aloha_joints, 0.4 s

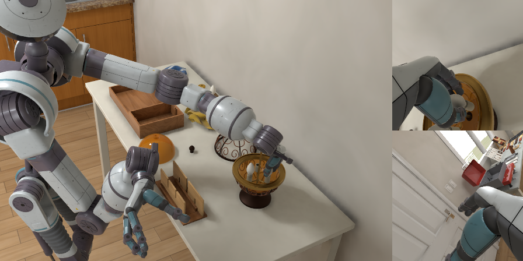R joints 30 -1 22 133 -63 -81 101, 491 -587 479, 69 -68 -25, -70 -72 0, 119, tips 21 -14 152, 30 130 154, 6 130 155. L joints 84 -1 -81 41 40 -99 95, 870 4 182, -16 7 -99, -53 -85 3, 27, tips 22 -34 153, 33 -81 155, 9 -84 155. Torso joints 562. Base. Camera 558 -1369 1379, 1 80 -59, 100 1 2
[1.462, -0.018, -1.414, 0.714, 0.690, -1.724, 1.658, 0.23, 0.022, -0.034, 0.153, 0.033, -0.081, 0.155, 0.009, -0.084, 0.155, 0.522, -0.016, 0.383, 2.328, -1.108, -1.420, 1.765, 1.00, 0.021, -0.014, 0.152, 0.030, 0.130, 0.154, 0.006, 0.130, 0.155, 0.562, 0.000, 0.000, 0.000]

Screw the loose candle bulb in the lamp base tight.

[1.461, 0.022, -1.462, 0.796, 0.702, -1.688, 1.618, 0.06, 0.023, -0.051, 0.149, 0.033, -0.073, 0.153, 0.008, -0.074, 0.151, 0.516, -0.018, 0.381, 2.327, -1.111, -1.418, 1.768, 1.00, 0.021, -0.014, 0.152, 0.030, 0.130, 0.154, 0.006, 0.130, 0.155, 0.563, 0.000, 0.000, 0.000]
